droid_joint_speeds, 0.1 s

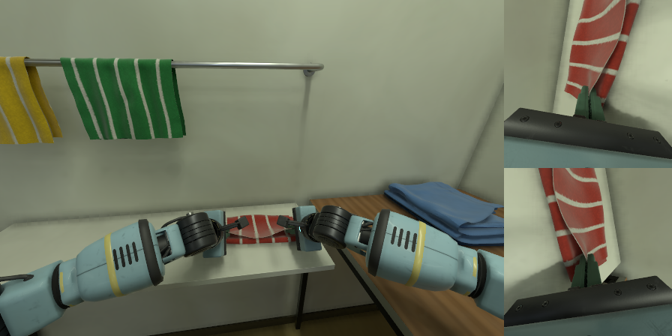R joints 115 31 -87 84 46 -46 -33, 744 -119 9, 73 27 -62, 63 6 77, 2. L joints 109 25 -80 86 34 -60 -20, 729 80 7, 76 -17 -63, -64 -7 -76, 2. Torso joints 277. Base. Head 0 22. Camera 246 0 415, 93 0 -37, 0 -100 0

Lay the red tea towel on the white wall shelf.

[-0.02, 0.07, 0.01, 0.14, -0.06, -0.05, 0.07, 1.00, -0.01, 0.03, 0.00, 0.12, -0.03, -0.07, 0.06, 1.00, 0.000, 0.000, 0.000, 0.00, 0.00, 0.00]
